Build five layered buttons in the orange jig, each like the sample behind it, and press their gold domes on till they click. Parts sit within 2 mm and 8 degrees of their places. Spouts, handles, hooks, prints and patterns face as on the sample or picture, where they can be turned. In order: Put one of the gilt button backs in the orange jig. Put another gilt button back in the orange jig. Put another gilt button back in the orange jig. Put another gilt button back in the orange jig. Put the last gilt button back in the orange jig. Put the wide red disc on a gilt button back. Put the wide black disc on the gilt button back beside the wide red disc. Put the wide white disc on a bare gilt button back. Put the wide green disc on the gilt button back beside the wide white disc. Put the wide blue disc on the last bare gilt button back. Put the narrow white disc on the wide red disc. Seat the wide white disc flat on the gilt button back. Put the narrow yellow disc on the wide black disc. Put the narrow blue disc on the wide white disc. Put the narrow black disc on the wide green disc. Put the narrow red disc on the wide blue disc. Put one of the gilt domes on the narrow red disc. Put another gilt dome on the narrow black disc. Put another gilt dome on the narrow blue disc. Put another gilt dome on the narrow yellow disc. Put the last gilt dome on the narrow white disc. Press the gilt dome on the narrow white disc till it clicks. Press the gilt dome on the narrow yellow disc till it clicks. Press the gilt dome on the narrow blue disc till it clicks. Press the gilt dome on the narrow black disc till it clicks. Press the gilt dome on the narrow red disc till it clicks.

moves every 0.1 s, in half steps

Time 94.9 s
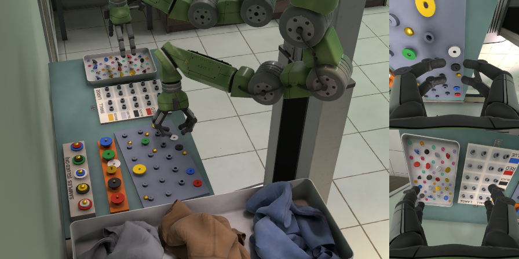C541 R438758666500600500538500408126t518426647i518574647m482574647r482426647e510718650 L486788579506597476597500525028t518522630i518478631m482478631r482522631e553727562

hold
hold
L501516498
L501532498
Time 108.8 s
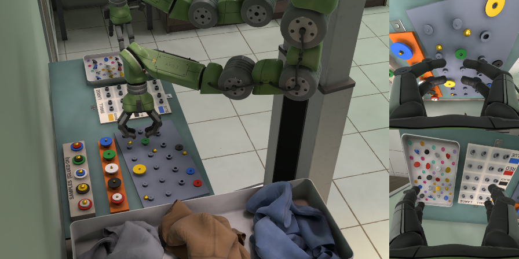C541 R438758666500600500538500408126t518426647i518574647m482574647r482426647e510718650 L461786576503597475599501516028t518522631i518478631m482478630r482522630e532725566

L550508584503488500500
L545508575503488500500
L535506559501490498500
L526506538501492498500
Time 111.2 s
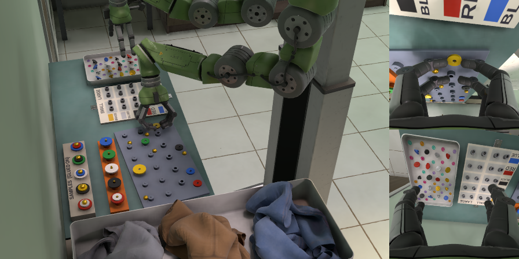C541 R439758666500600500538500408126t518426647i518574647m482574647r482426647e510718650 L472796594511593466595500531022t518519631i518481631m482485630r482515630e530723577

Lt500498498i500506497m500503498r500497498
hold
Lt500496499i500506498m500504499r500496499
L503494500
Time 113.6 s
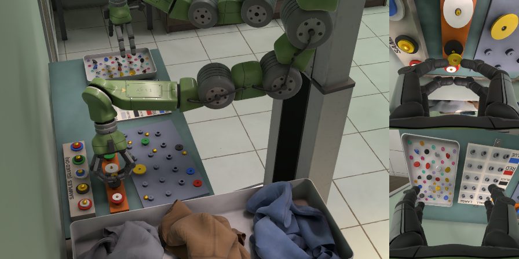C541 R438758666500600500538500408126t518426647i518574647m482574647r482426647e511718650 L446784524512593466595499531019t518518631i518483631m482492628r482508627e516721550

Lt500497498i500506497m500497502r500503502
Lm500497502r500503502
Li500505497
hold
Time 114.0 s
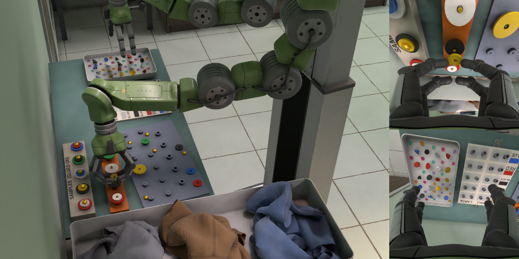C541 R439758666500600500538500408126t518426647i518574647m482574647r482426647e511718650 L446784523512593466595500531019t518518631i518483631m482489629r482510629e515721550

Lm500499500
L500504503
L499512507
L498518509t500496498
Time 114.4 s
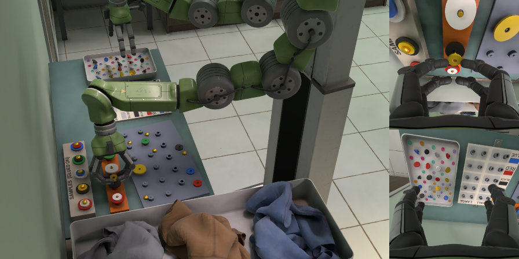C541 R438758666500600500538500408126t518426647i518574647m482574647r482426647e511718650 L445786524512593466595500531019t518518631i518483631m482489629r482511629e515721550

L501516506m500501499
L502514501i500506497
L504514498
L503510500t500498499i500503499
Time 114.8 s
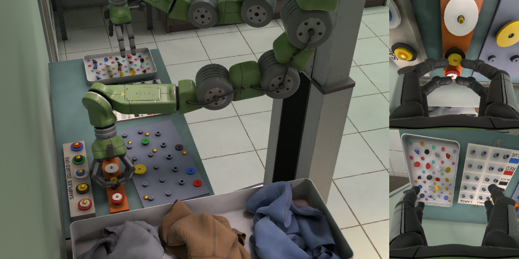C541 R438758666500600500538500408126t518426647i518574647m482574647r482426647e511718650 L445789525512593466595499531019t518518631i518483631m482489629r482511629e515722550

L503504500t500499500i500500501m500499501
L503502500t500501500i500499500m500498501r500501500
Lt500502500i500498500m500497501r500502500
Lt500503500i500497500m500497500r500503500
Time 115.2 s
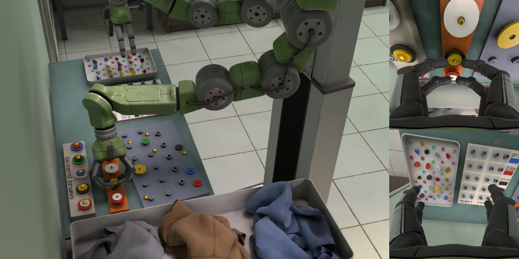C541 R438758666500600500538500408126t518426647i518574647m482574647r482426647e511718650 L445790525511593466595500531022t518519631i518482631m482487630r482512629e515722550

Lt500503500i500496500m500493501r500508501
Li500498499m500493501
Lt500500499r500506501
hold
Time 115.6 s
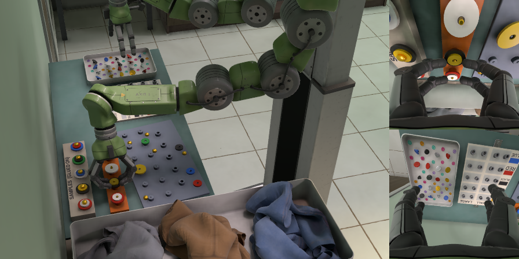C541 R438758666500600500538500408126t518426647i518574647m482574647r482426647e511718650 L445790525511593466595500531026t518521631i518479631m482480630r482519630e515722550

L503494500
L503488500
L501480498
L501470498
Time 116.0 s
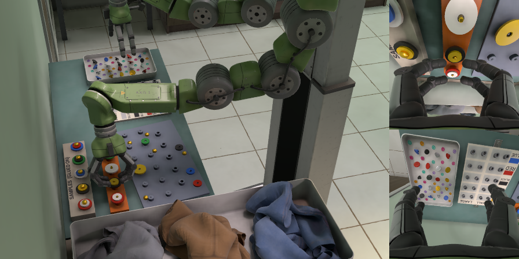C541 R438758666500600500538500408126t518426647i518574647m482574647r482426647e511718650 L445787525511593466595500531026t518521630i518479631m482480630r482520630e515722551

L516470503502498501500t500501500i500499500m500498500r500502500
L538478510505494504500
L563490517509490505500i500499500e561524500
L582496522509488505500e579532504
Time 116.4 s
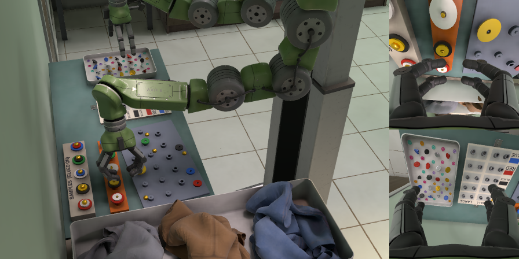C541 R438758666500600500538500408126t518426647i518574647m482574647r482426647e511718650 L453783528510595470593501536027t518522630i518478631m482478631r482522631e522723551

L594502524509488505500
L597506526509488505500
L597510526510488503500
L596512528510488503500
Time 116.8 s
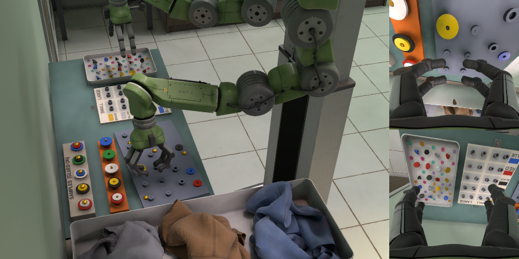C541 R439758666500600500538500408126t518426647i518574647m482574647r482426647e511717650 L473784533508597477590503543028t518522630i518478631m482478631r482522631e542728552

L594514527510488503500
L596514528510488503500
L592514526510486500500
L585514525510486500500
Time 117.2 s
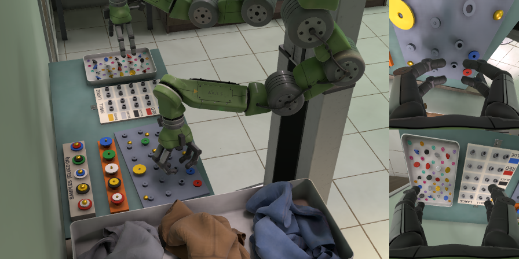C541 R439758666500600500538500408126t518426647i518574647m482574647r482426647e510717650 L491787539507599485586502551028t518522630i518478631m482478631r482522631e562729553

L569514520509488502500e569502504
L553512514509492502500e552510503
L534506509507494501500e530512501
Le512506502
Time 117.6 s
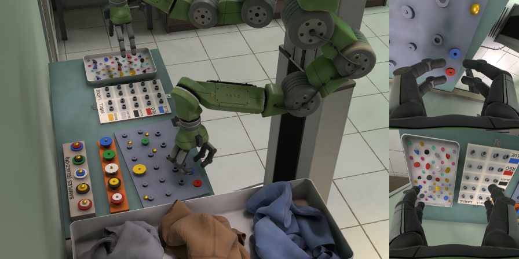C541 R439758666500600500538500407126t518426647i518574647m482574647r482426647e510718650 L501789542506599490583500556028t518522630i518478631m482478631r482522631e573731554

hold
L501500498
hold
L503510500
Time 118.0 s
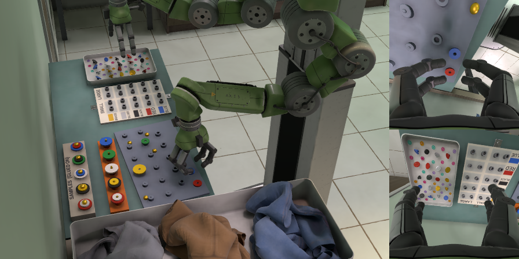C541 R438758666500600500538500408126t518426647i518574647m482574647r482426647e510718650 L501789542507599490583500556028t518522630i518478631m482478631r482522631e573731554

L503526500
L503534500
L500532500
L500524500
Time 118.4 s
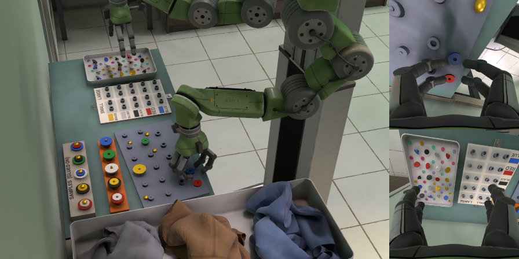C541 R439758666500600500538500408126t518426647i518574647m482574647r482426647e510718650 L501795542507599490583500556028t518522630i518478631m482478631r482522631e573733554

L502516501
L503508500
hold
hold
hold
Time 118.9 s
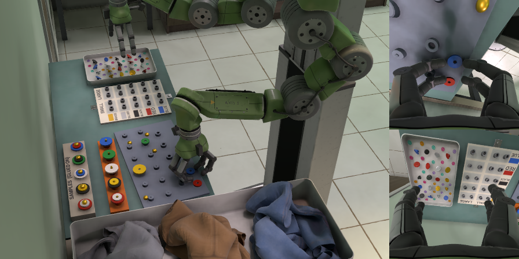C541 R439758666500600500538500408126t518426647i518574647m482574647r482426647e510718650 L501797542507599490583500556027t518522630i518478630m482478631r482522631e573734554

Lt500494500i500505500m500505500r500495500
hold
Li500505500m500505500r500495500
Lt500502500i500499500m500505500r500495500
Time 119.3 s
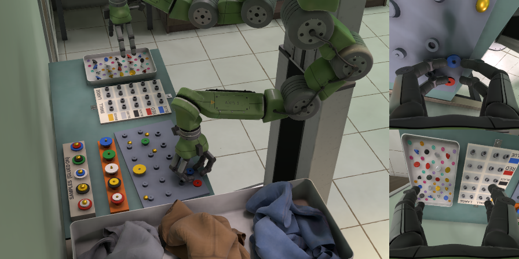C541 R439758666500600500538500408126t518426647i518574647m482574647r482426647e510718650 L501797542507599490583500556021t518518631i518481631m482483631r482518631e573734554

Lt500501499i500502499m500501499r500499499
Lt500499498i500505497m500503498r500497498
L502496501t500497499i500506498m500503498r500497498
L502490501t500496499i500506498m500504498r500496498
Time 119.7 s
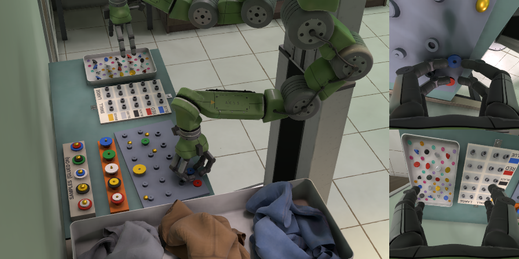C541 R438758666500600500538500408126t518426647i518574647m482574647r482426647e510718650 L501797542507599490583500556021t518519630i518482630m482486629r482515629e573734554

L503484500
L501476498t500495498i500507498m500504499r500496499
L488470498t500494497i500508497m500504499r500496499
L467468499t500493497i500510496m500504499r500496499
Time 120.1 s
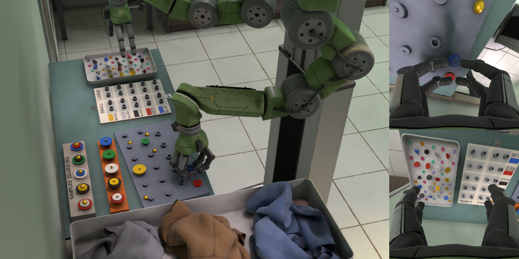C541 R439758666500600500538500408126t518426647i518574647m482574647r482426647e510718650 L500794542507599490583500556019t518518631i518483630m482490628r482510628e573732554

L437470498t500492497i500511496m500504499r500496499
L412472498
L397476497
L392480498t500494496m500501500r500499500
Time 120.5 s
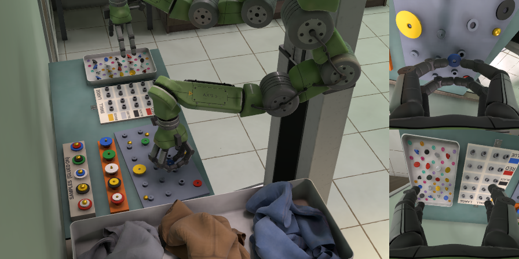C541 R439758666500600500538500408126t518426647i518574647m482574647r482426647e510718650 L483787542507599490583499556019t518517631i518482632m482493627r482507627e555730553

Re500498500 L392486498t500494497i500510495m500499501r500501501e391490495
L392488498t500495497i500509495m500498501e391486495
Re500498500 L394492497i500508496r500502501e396482496
L402496498t500496498m500498501r500502501
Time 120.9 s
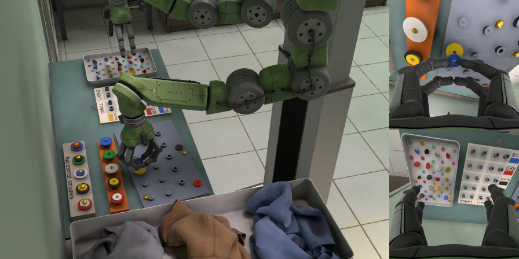C541 R438758666500600500538500408126t518426647i518574647m482574647r482426647e511718650 L463785541508599490583499556019t518517631i518483632m482492628r482508628e533726552

L419498499i500507497m500498501r500502501
L443502498
L467502499
L488500498
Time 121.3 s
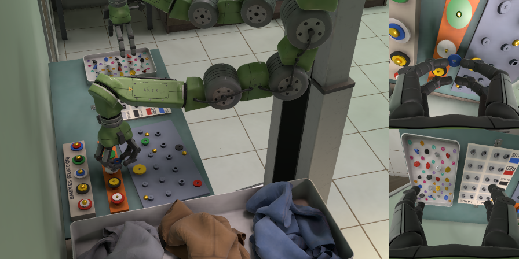C541 R438758666500600500538500408126t518426647i518574647m482574647r482426647e511718650 L447785541508599490583499556019t518517631i518483632m482490629r482510629e520722551

Li500507496m500501499
L503500500499500502500i500508496
L503500500
Lt500495497r500499499
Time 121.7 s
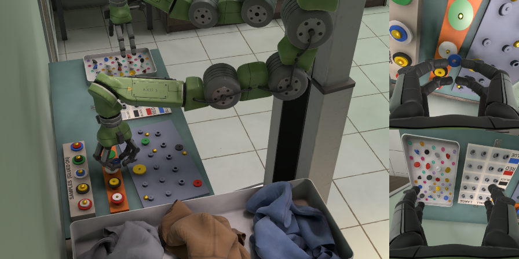C541 R439758666500600500538500408126t518426647i518574647m482574647r482426647e511718650 L447785541507599490583500556019t518518632i518483632m482491628r482510629e519722551

L496502499i500508496m500501500
L484506497t500494497
L481508498i500509496
L486510499r500499500
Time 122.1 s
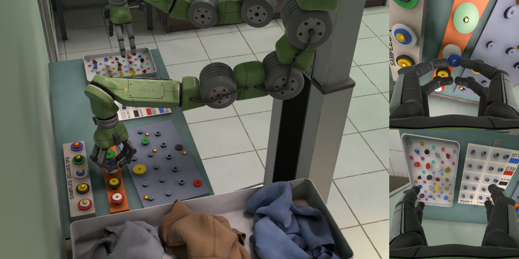C541 R439758666500600500538500408126t518426647i518574647m482574647r482426647e511718650 L444786541507599490583500556019t518517632i518483632m482491628r482509628e516721551

L493512499
L498512499
L501512498
L503512500t500495497i500508496r500501500
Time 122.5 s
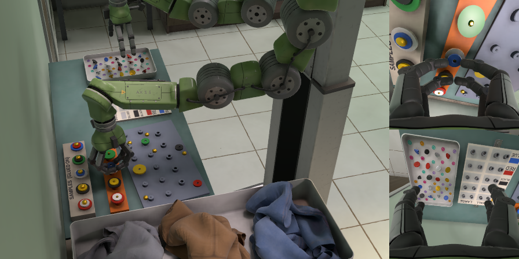C541 R438758666500600500538500408126t518426647i518574647m482574647r482426647e511718650 L442789541507599490583500556019t518517632i518483632m482492628r482508628e515721551

L503508500t500497498i500504498
L503506500t500500501i500501500r500499500
Lt500501500i500499500m500499500r500501500
Lt500502500i500498500m500498500r500502500
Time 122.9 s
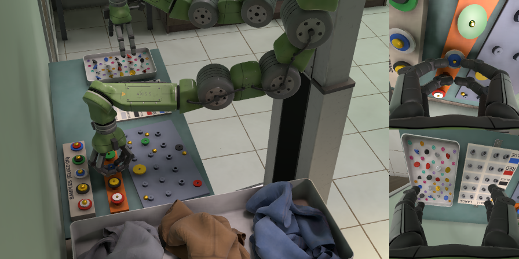C541 R438758666500600500538500408126t518426647i518574647m482574647r482426647e511718650 L442791541507599490583500556019t518518632i518483632m482491628r482508628e515722551

Lt500503500i500497500m500497500r500503500
Lt500504499i500495499m500491501r500509501
Lt500502499i500498499m500491502r500509502
Lt500500499m500492502r500508502
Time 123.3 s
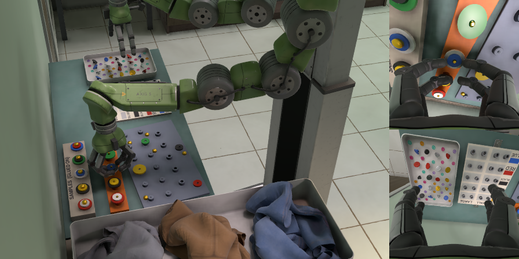C541 R438758666500600500538500408126t518426647i518574647m482574647r482426647e511718650 L442791541507599490583500556027t518522631i518479631m482484629r482516629e515722551

hold
L501494498
L501488498
L503478500
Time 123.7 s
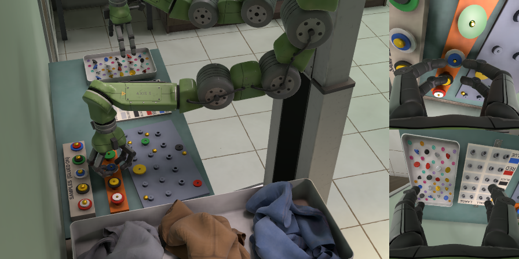C541 R438758666500600500538500408126t518426647i518574647m482574647r482426647e511718650 L442790541507599490583500556026t518521631i518479631m482480630r482520630e515722551

L504470501
L515470507502492501500t500501500i500499500m500498501r500502501
L536478519502478501500
L561490533500468500500r500502500
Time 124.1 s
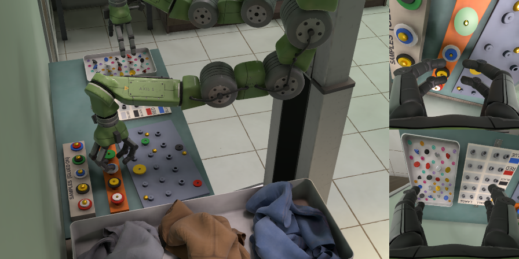C541 R438758666500600500538500408126t518426647i518574647m482574647r482426647e511718650 L445785543507599491579500561027t518521631i518478631m482479631r482521631e519721552

L577496544500466500500m500499500r500501500
L586500549501466498500
L588504550501466498500e574514513
L588508550501466498500e575516512
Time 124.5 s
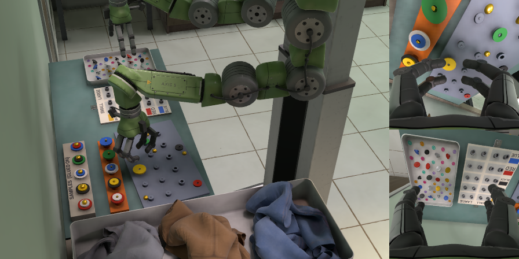C541 R439758666500600500538500408126t518426647i518574647m482574647r482426647e511718650 L459784551508599492564501577028t518522631i518478631m482478631r482522631e534723555

L588510550501466498500
L588512550501466498500
L587514552501466498500e572510504
L584514549501466498500e566516501
